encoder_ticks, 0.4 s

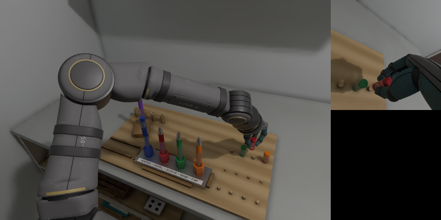R joints 149 -48 109 106 80 35 -47, 519 -205 883, 1 0 -100, 85 -53 1, 10, tips 12 27 104, 21 48 105, 5 50 105. Torso joints 492. Base. Camera 23 -215 1354, 69 42 -59, 46 -89 -9
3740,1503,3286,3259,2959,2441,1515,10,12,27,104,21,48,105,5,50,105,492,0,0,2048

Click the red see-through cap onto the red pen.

3411,1517,3024,3375,2780,2492,1762,0,14,43,99,18,40,103,5,43,102,492,0,0,2048
